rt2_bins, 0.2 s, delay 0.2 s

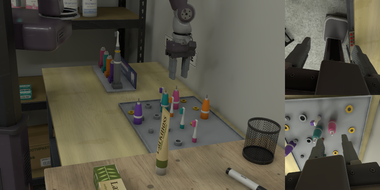R 125 -595 139, 1 0 -100, 50 -87 0, 40. L 334 102 327, 0 0 -100, 0 -100 0, 94. Base. Camera -1050 -503 549, 92 3 -39, 5 -100 5

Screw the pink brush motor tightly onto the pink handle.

0 128 128 127 128 128 128 145 128 128 128 128 128 128 0 128 128 128
